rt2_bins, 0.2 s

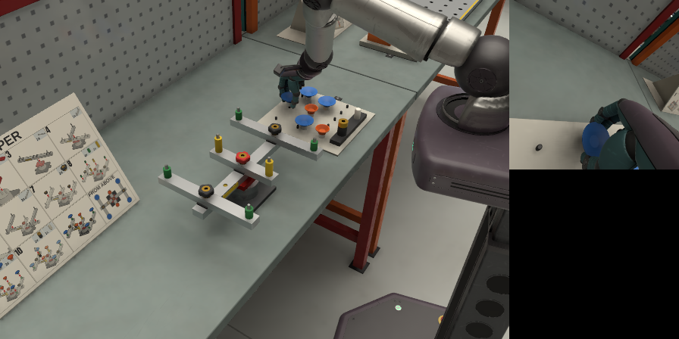R 536 -335 32, 0 1 -100, 71 -70 0, 23, tips 15 24 123, 24 66 125, 6 59 124, -9 41 58, -21 40 52. Base. Camera 165 952 909, 27 -71 -65, -94 -35 0

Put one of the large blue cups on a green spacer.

0 133 145 156 128 129 134 235 128 128 128 128 128 128 128 128 128 127 129 127 128 128 128 128 128 128
